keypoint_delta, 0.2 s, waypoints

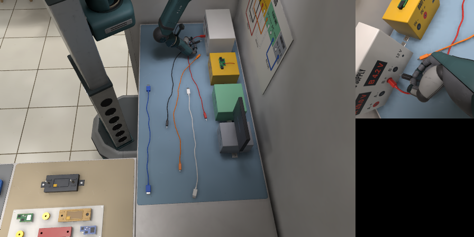R 107 1045 1007, 55 36 75, 43 65 -63, 0, tips 18 36 106, 18 55 109, 7 45 62. Base. Camera 1076, 1 88 47, 100 -1 0

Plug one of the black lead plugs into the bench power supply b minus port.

R493501507515485495511488496t501508496i502490494m500500500
